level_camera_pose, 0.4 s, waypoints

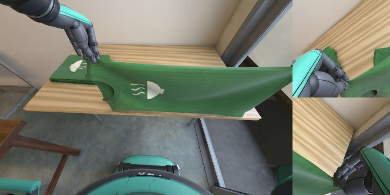R 455 179 242, 1 100 -1, 4 1 100, 0, tips 15 39 125, 22 53 126, 4 53 126, -13 47 122, -28 49 109. L -164 173 278, 0 100 -3, -4 -3 -100, 0, tips 15 -39 125, 21 -52 126, 4 -49 126, -12 -47 121, -28 -49 109. Base. Head 3 46. Camera 1260, -1 81 58, 100 1 0
R614545310501600499504501600000t500500500i500500500m500500500r500500500l500500500 L459543320500600497496497400000t500500500i500500500m500500500r500500500l500500500 B500500500 E500500

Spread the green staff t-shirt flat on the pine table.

R614544310500600499504501600000t507546473i497475487m501486492 L459543320500600498496498400001t507457474i497527486m501514492l500499501
